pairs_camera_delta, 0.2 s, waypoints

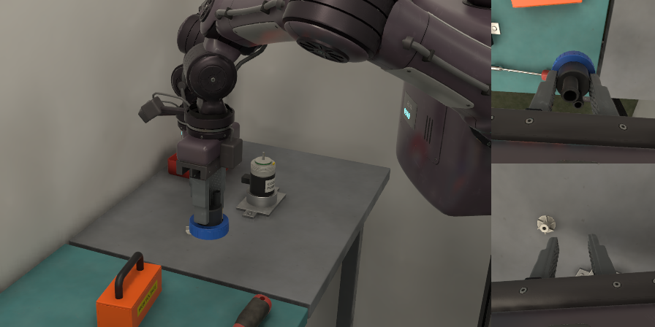R -94 41 1349, -2 91 41, -12 -41 90, 36. L -53 65 1052, -3 91 41, 40 -36 84, 38. Base. Camera 668, 3 -91 -41

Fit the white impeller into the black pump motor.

R: position x=-2 y=+28 z=-30 rotation rx=-0.1 ry=-0.5 rz=+0.0 | L: position x=+0 y=+0 z=+0 rotation rx=+0.2 ry=+0.0 rz=+0.3 grip=-10 | base forward=+0 left=+0 turn_left=+0.0
